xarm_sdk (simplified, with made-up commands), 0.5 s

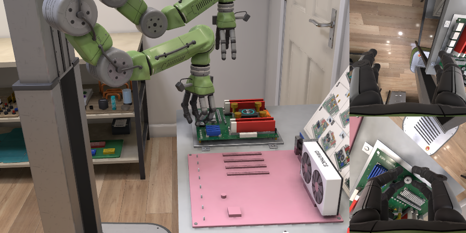R 336 15 41, -6 -6 -100, -70 72 0, 17, tips 18 -17 146, 18 16 147, -18 17 147, -18 -16 146. L 435 356 168, 0 0 -100, 13 -99 0, 126, tips 18 74 147, 18 -74 147, -18 -74 147, -18 74 147. Base. Camera 368 -1186 588, -8 91 -41, 100 7 -4
right.set_servo_cartesian([335.7, 14.7, 40.9, 180.0, -4.7, -135.8])
right.set_gripper_position(115)
right.move_thumb(18.4, -16.6, 146.3)
right.move_index(18.4, 16.5, 146.9)
right.move_middle(-18.4, 16.5, 146.5)
right.move_ring(-18.4, -15.7, 146.3)
left.set_servo_cartesian([435.2, 356.3, 168.5, 179.9, 0.2, 7.6])
left.set_gripper_position(850)
left.move_thumb(18.4, 74.0, 146.6)
left.move_index(18.4, -74.1, 146.5)
left.move_middle(-18.4, -74.1, 146.5)
left.move_ring(-18.4, 74.1, 146.5)
base.move(0.0, 0.0, 0.0)

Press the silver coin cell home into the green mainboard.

right.set_servo_cartesian([335.9, 14.9, 46.5, 180.0, -4.7, -135.8])
right.set_gripper_position(102)
right.move_thumb(18.4, -15.6, 147.0)
right.move_index(18.4, 15.3, 146.8)
right.move_middle(-18.4, 15.2, 146.5)
right.move_ring(-18.4, -15.8, 146.3)
left.set_servo_cartesian([435.1, 356.1, 168.5, 179.9, 0.2, 7.6])
base.move(0.0, -0.1, 0.0)
